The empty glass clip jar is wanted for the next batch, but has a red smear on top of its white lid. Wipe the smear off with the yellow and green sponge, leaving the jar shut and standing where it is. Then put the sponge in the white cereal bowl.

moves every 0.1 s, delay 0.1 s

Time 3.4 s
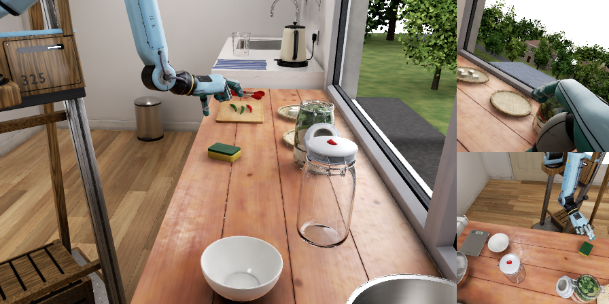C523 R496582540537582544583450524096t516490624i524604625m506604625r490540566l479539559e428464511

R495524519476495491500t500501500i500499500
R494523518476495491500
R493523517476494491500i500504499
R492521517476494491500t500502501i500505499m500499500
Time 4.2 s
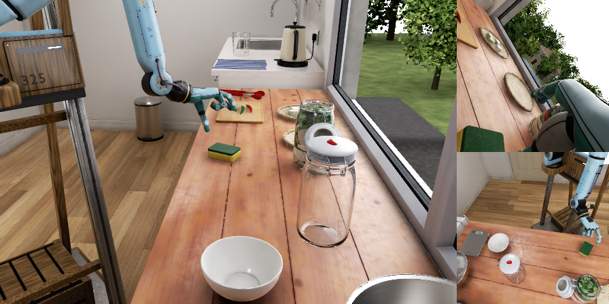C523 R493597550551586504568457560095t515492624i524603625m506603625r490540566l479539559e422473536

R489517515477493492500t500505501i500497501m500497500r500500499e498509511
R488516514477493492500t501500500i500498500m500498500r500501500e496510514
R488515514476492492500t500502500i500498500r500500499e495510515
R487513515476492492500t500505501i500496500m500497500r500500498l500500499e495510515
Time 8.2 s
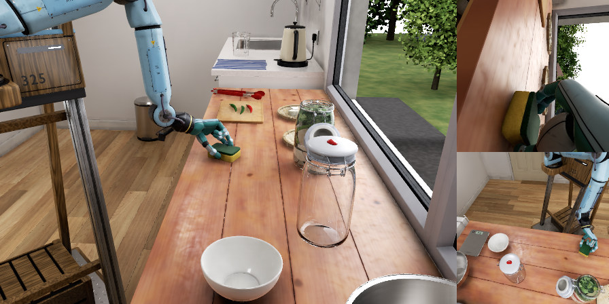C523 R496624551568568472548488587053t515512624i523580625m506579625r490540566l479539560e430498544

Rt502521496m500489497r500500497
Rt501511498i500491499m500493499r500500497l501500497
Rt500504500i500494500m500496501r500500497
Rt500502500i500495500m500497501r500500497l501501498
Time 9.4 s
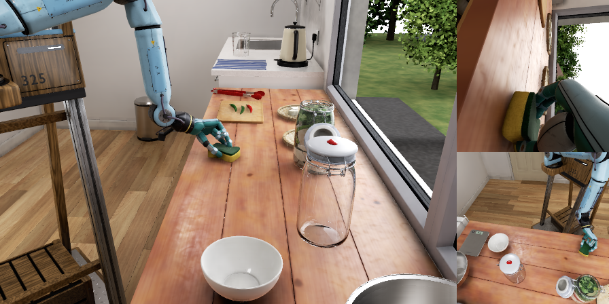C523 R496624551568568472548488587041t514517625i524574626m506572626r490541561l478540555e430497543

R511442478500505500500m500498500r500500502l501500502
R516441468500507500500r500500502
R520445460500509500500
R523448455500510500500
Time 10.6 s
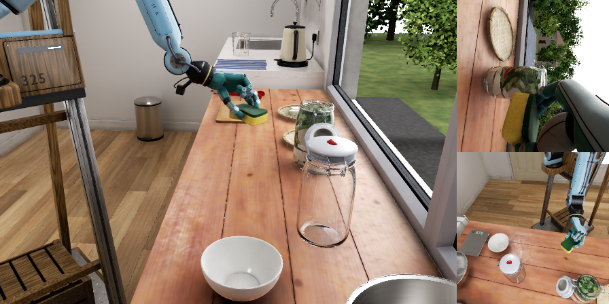C523 R515578515558568455570488571044t515515625i524574625m506572626r490541564l479540559e422460520

R526454450500510500500
R527458447500511500500
R528467444500512500500
R530477440500512500500
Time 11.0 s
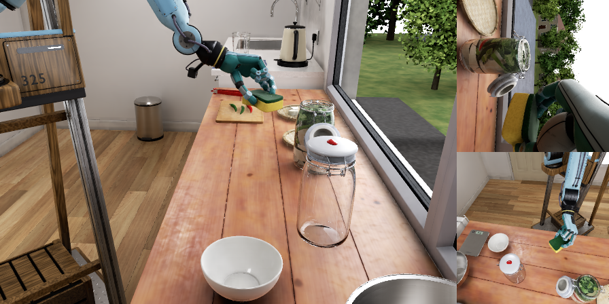C523 R524563499552568448577488562044t515515625i524574625m506572626r490541565l479540559e418454512

R531486438500512499500
R532492436500512499500
R532496436499512499500
R533496436499512500500
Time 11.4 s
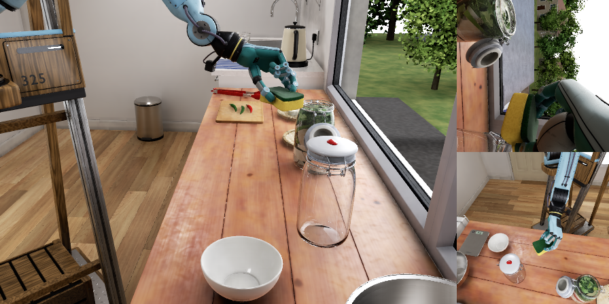C523 R534558479545568442585488552044t515515625i524574625m506572626r490541565l479540559e422456506

R533497437500512500500
R533498436500512500500
R531502438500511499500
R529507442500509499500
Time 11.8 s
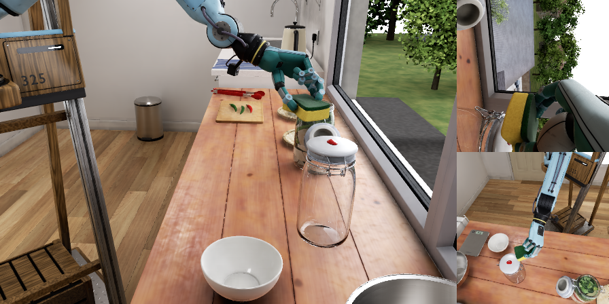C523 R545557459536568436591489540044t515515625i524574625m506572626r490541565l479540559e430463501

R524513450500507499500
R519516461
R511512476
R505506489499501500500
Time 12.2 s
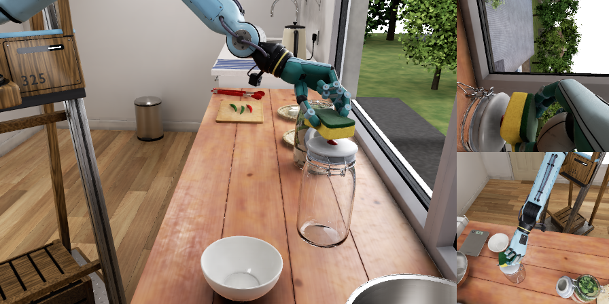C523 R553561442531568433594488531044t515515625i524574625m506572626r490541565l479540559e438473494

hold
hold
hold
hold
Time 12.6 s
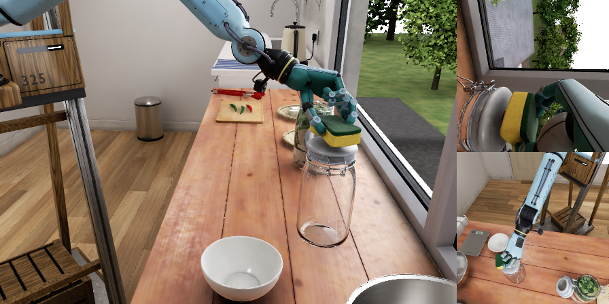C523 R555563439530567433595489531044t515515625i524574625m506572626r490541565l479540559e440476493

hold
R498498500
hold
hold
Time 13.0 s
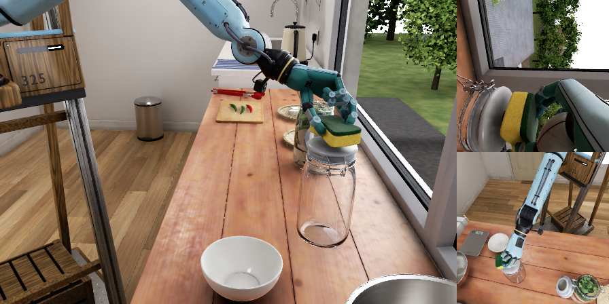C523 R555563439530567432595489531044t515515625i524574625m506572626r490541565l479540559e440476493

hold
hold
R499500501501500499500
R499502501
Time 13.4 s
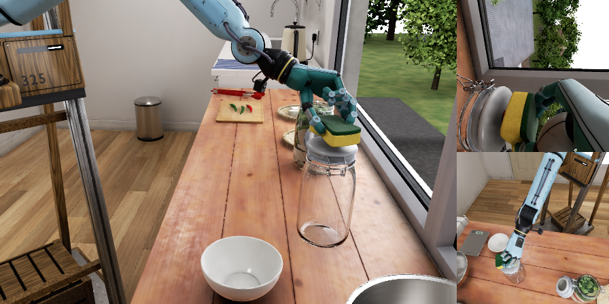C523 R555562439530567432595489531044t515515625i524574625m506572626r490541565l479540559e440475493

R499504500
R499506500
R499506500
R499506501
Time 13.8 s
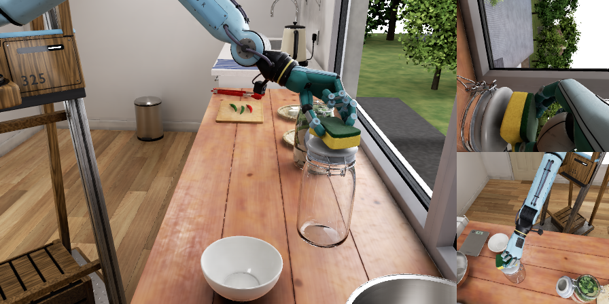C523 R555564439530568433594488530044t515515625i524574625m506572626r490541565l479540559e440476493

R499506501
R499506501
hold
R498502500
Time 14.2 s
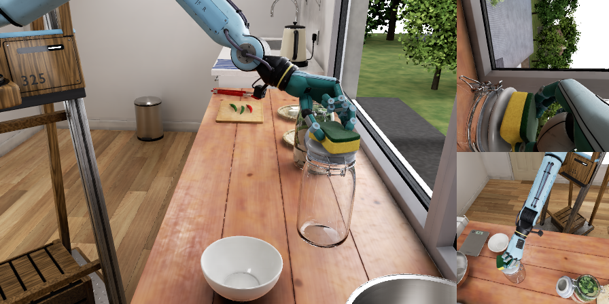C523 R555566439531568433594488530044t515515625i524574625m506572626r490541565l479540559e441477493

hold
hold
R499500500
hold
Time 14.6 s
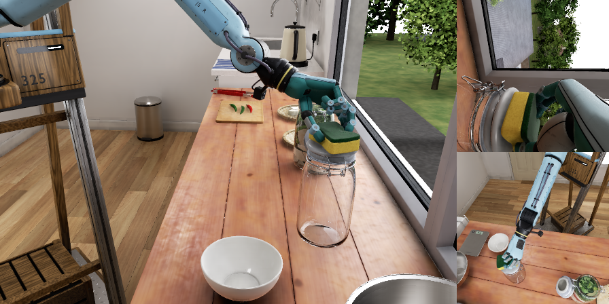C523 R555567439531568433594487530044t515515625i524575625m506573626r490541565l479540559e441478493

hold
R491500498
R486500496
R489499492
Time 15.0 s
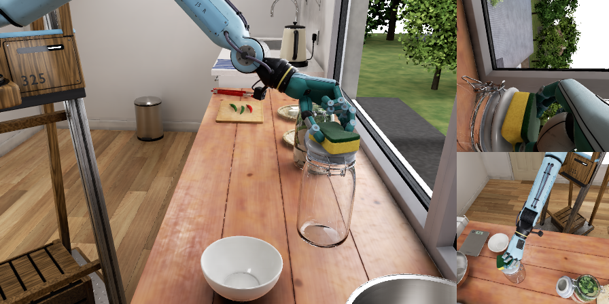C523 R554567439531568433594488530044t515515625i524575625m506573626r490541565l479540559e441477493

R500499489
R512499492
R520499497
R521499509
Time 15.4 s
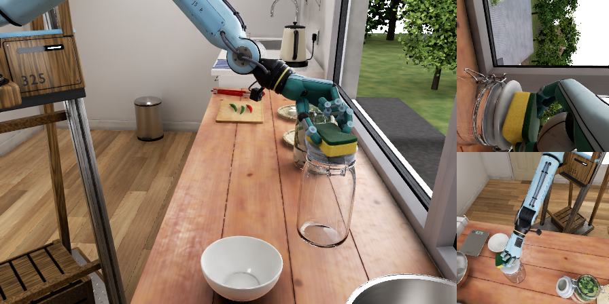C523 R553567436531568433594488530044t515515625i524575625m506573626r490541565l479540559e441477490

R517499517
R505499523
R492499522
R480499515
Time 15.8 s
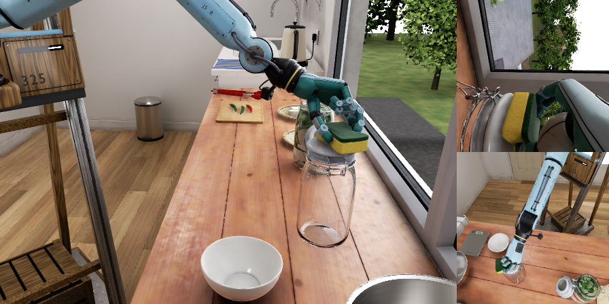C523 R559567440530568433594488530044t514515625i524574625m506573626r490541565l479540559e443481494

R472499505
R472499491
R478499481
R492499475
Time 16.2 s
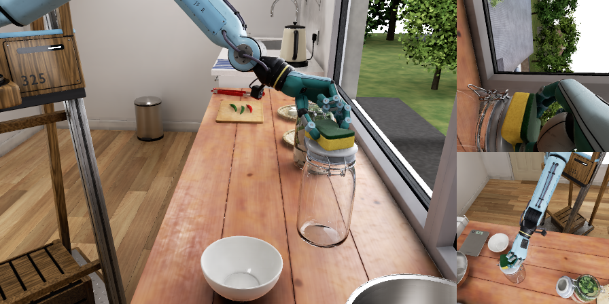C523 R552567443531568433594487531044t515515625i524575625m506573626r490541565l479540559e440476496

R507499475
R522499485
R531500497
R530499512
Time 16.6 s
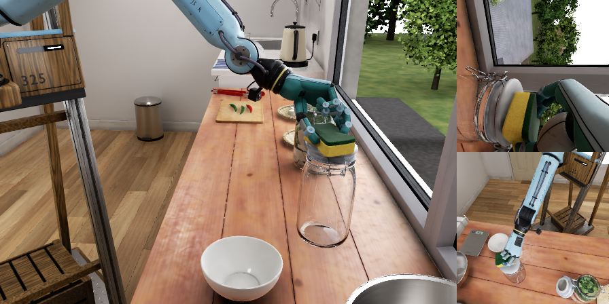C523 R553567436531568433594488530044t515515625i524574625m506573626r490541565l479540559e441476490

R522499523
R505499528
R489499526
R475499516
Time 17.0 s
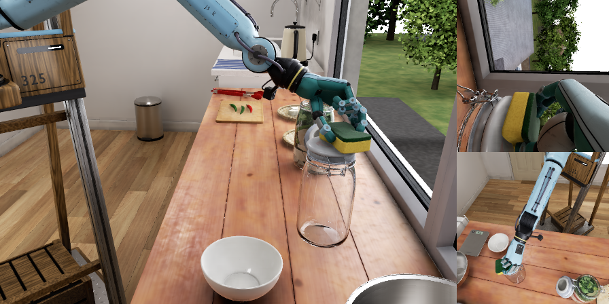C523 R560567440530568433594488530044t514515625i524574625m506573626r490541565l479540559e444483495

R467499504
R468499489
R474499479
R484499480
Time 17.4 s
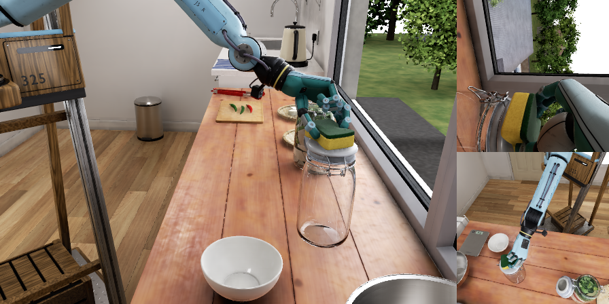C523 R552567443531568433594487531044t515515625i524575625m506573626r490541565l479540559e440477497

hold
hold
hold
hold
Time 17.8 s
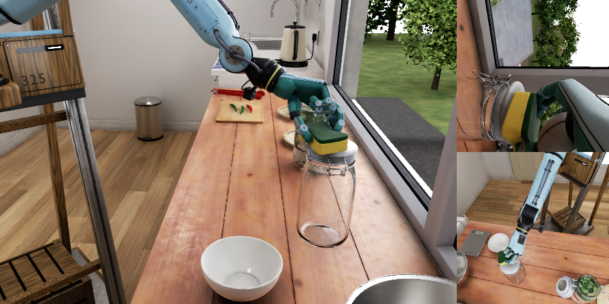C523 R549567439531568433594487531044t515515625i524575625m506573626r490541565l479540559e439474493

hold
R486490487501502500500
R473481474501503500500
R460481460502505500500
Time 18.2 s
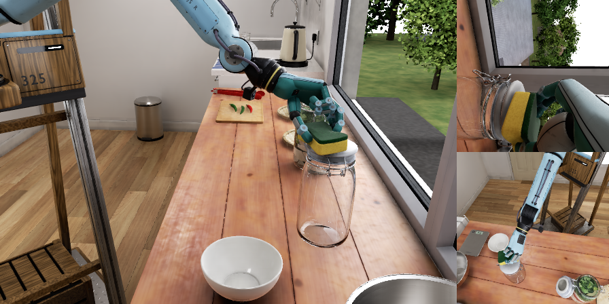C523 R548567438530568433594488530044t515515625i524575625m506573626r490541565l479540559e439473493

R453489454503506501500
R450500450503508501500
R449509450504508501500
R453522454504508501500
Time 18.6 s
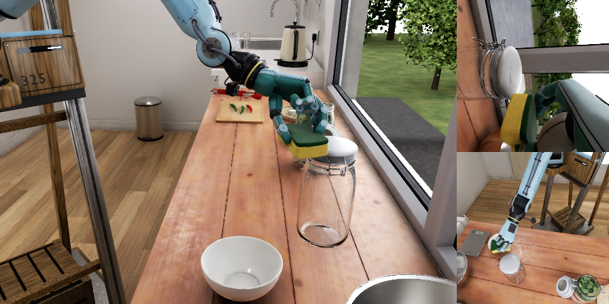C523 R535563424526570433596487524044t515515625i524575625m506573626r490541565l479540559e433464484

R457535458504508501500
R463548465504508501500
R467555468503508501500
R470558471503508501500
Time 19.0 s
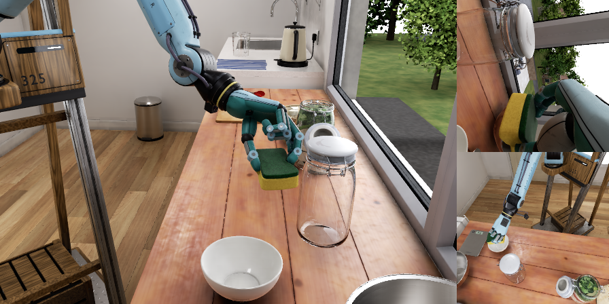C523 R520572410519573434598487515044t515515625i524575625m506573626r490541565l479540559e433464475

R472558473503508501500
R474553476503507500500
R478546480502506500500
R484531486
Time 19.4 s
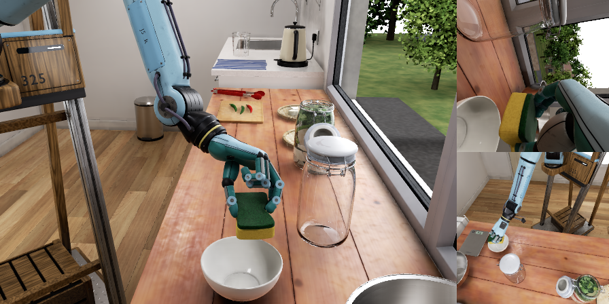C523 R511591401513575435599488506044t515515625i524575625m506573626r490541565l479540559e439475468

hold
hold
hold
hold
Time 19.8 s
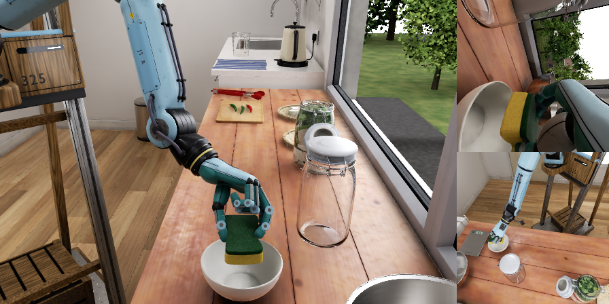C523 R508599398511576436599488502044t515515625i524575625m506573626r490541565l479540559e442480465

R499511497505500500500
R498523495509499500500
R498532493510499500500
R498532495509499500500
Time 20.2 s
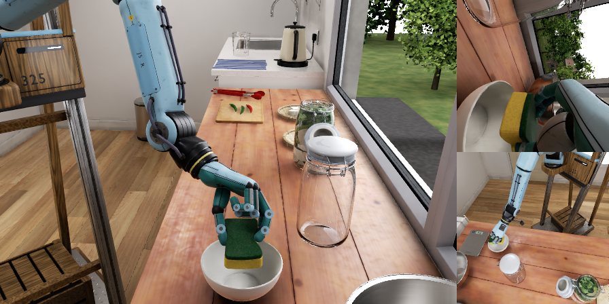C523 R507602397511578439599488502044t515515625i524575625m506573626r490541565l479540559e441481461

R499528498506499500500
R499524499505499500500
R499516500
hold
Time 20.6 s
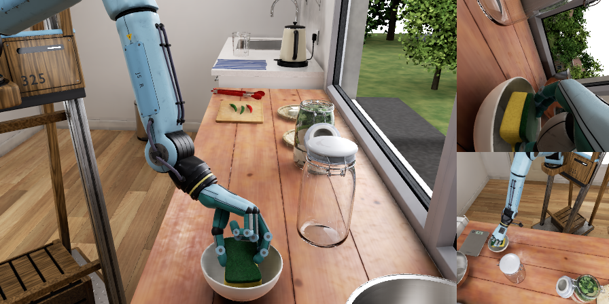C523 R507613396511583445599488502044t515515625i524575625m506573626r490541565l479540559e442487453

hold
hold
hold
Rt500504499i500498500m500499500
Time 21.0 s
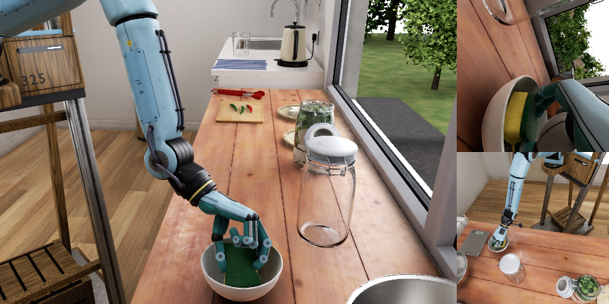C523 R507615396511584447599488502044t515515625i524575625m506573626r490541565l479540559e442489451

Rt500498500i500506501m500507501
Rt500491500i500514500m500515500r500499501l500499501
Rt500489499i500515499m500516499
Rt500491499i499512499m500513498
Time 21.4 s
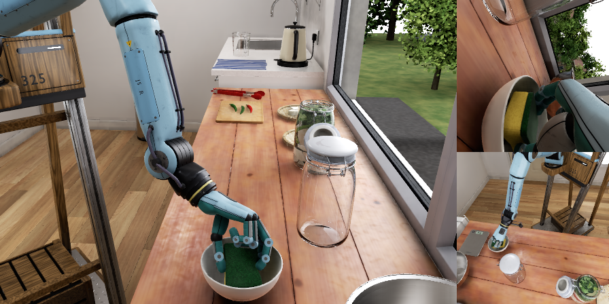C523 R507615396511584447599488502056t515510625i524582626m506581626r490541566l479539559e442489451

Ri500505499m500506499
Rt500498500i500501500m500501500
Ri500499500
R499486501499500499500t500501500
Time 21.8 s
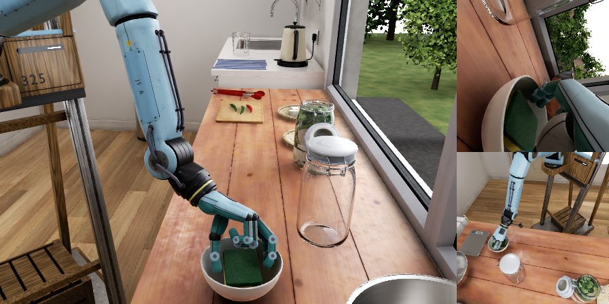C523 R507615396511584447599488502076t515501624i524592625m506592625r490540566l479539560e442489451

R499465501
R497444504497500499500t500497500i500503500m500503500
R493433509494501500500m500504500
R490430515491501500500t500498500i500502500m500502500
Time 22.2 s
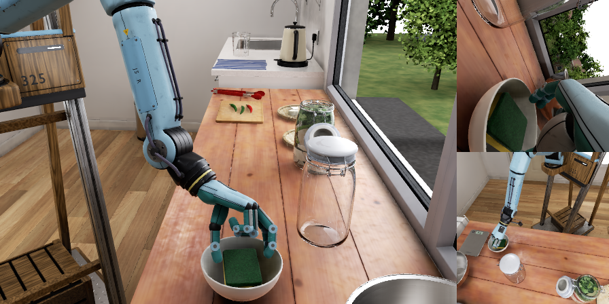C523 R507607396512583446599487503075t515502624i524592625m506592625r490540566l479539560e440483453

R487431520489502500500t500496500i500504500m500504500
R487443518490502500500t500494500i500506500m500506500
R491463513493501500500
hold
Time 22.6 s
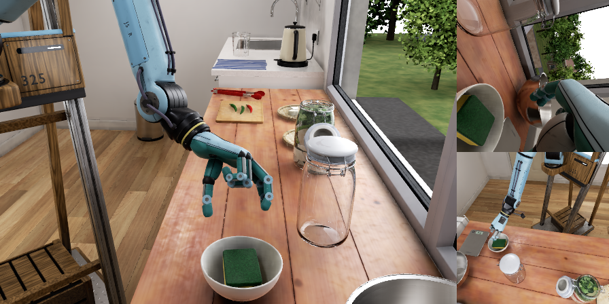C523 R504585401512577437599487503087t515496624i524598625m506597625r490540566l479539560e434467467

R498494502
hold
hold
hold
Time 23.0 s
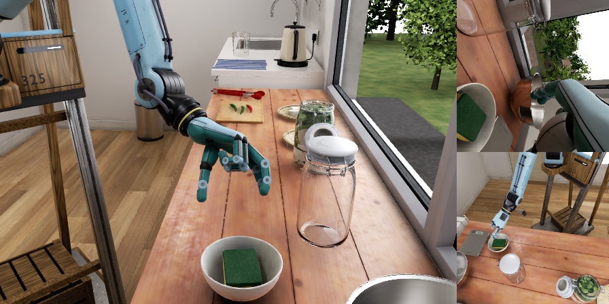C523 R503581402511575435599487503092t515493624i524600625m506600625r490540566l479539560e433464470

hold
hold
hold
hold
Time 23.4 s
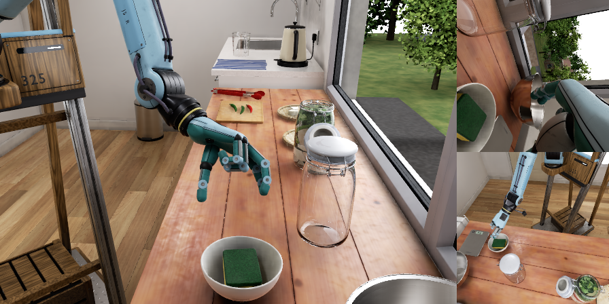C523 R503581402511575435599487503092t515493624i524600625m506600625r490540566l479539560e433464470

hold
hold
hold
hold
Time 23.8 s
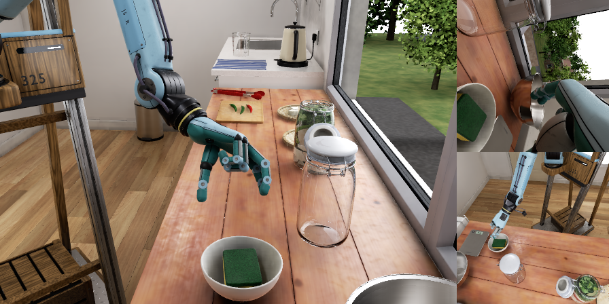C523 R503581402511575435599487503092t515493624i524600625m506600625r490540566l479539560e433464470

hold
hold
hold
hold
